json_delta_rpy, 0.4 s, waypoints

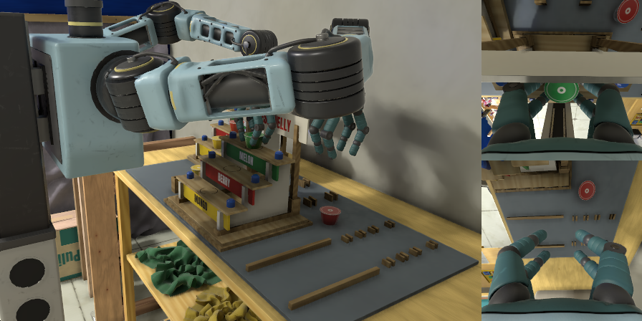R 468 -265 229, 0 0 -100, 100 -4 0, 40, tips 19 -29 131, 19 27 131, -19 28 131, -19 -27 131. L 430 -26 200, -1 0 -100, -1 -100 0, 25, tips 18 21 131, 19 -21 131, -19 -22 131, -19 21 131. Base. Camera -164 -862 477, 53 79 -31, 84 -55 3

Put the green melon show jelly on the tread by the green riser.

{"right": {"position": {"x": 45.0, "y": 42.3, "z": -84.1}, "rotation": {"roll": -0.1, "pitch": -0.1, "yaw": -22.3}, "grip": 0.53, "thumb": {"thumb_x": 0.0, "thumb_y": -8.7, "thumb_z": -0.3}, "index": {"index_x": 0.0, "index_y": 10.2, "index_z": -0.3}, "middle": {"middle_x": 0.0, "middle_y": 9.8, "middle_z": -0.3}, "ring": {"ring_x": 0.0, "ring_y": -11.2, "ring_z": -0.1}}, "left": {"position": {"x": 0.2, "y": 0.0, "z": 0.1}, "rotation": {"roll": -0.1, "pitch": -0.5, "yaw": -0.2}, "grip": 0.49, "thumb": {"thumb_x": 0.0, "thumb_y": 15.7, "thumb_z": 0.0}, "index": {"index_x": 0.0, "index_y": -16.0, "index_z": 0.0}, "middle": {"middle_x": 0.0, "middle_y": -15.0, "middle_z": 0.0}, "ring": {"ring_x": 0.0, "ring_y": 15.9, "ring_z": 0.0}}, "base": {"forward": -0.3, "left": -0.7, "turn_left": 0.0}}
